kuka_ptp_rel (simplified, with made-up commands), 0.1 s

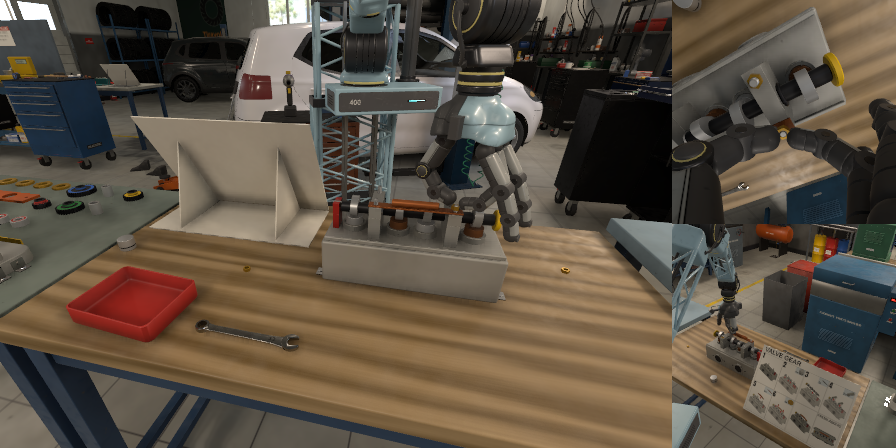R joints 13 42 16 96 -15 44 -27, 767 -21 165, 1 0 -100, 80 60 1, 6, tips 0 -16 157, 30 98 176, 0 13 160, -30 97 176. Torso joints 578. Base. Camera 1221 -312 394, -87 16 -47, 18 98 0

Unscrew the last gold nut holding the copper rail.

GRIP(0.0)
SET_thumb({thumb_x 0.0, thumb_y -0.3, thumb_z 1.0})
SET_middle({middle_x 0.0, middle_y 0.8, middle_z 1.0})
SET_ring({ring_x 0.0, ring_y -1.1, ring_z 1.3})
